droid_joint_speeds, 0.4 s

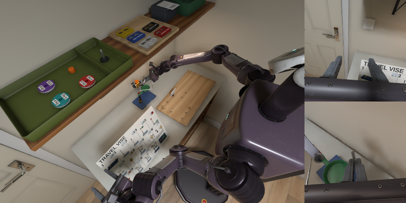R joints 76 48 -97 66 -19 10 -101, 737 -253 157, 66 44 -61, 55 -83 1, 4. L joints 37 -12 45 131 60 -108 76, 482 438 377, 94 -1 -35, -1 -100 -1, 60. Torso joints 835. Base. Camera 254 392 988, 32 -49 -81, -87 -49 -5

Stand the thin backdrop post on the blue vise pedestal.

[0.00, 0.01, 0.00, 0.01, -0.01, 0.00, 0.00, 0.73, 0.00, 0.00, 0.00, 0.00, 0.00, 0.00, 0.00, 0.45, 0.000, 0.000, 0.000, 0.000]
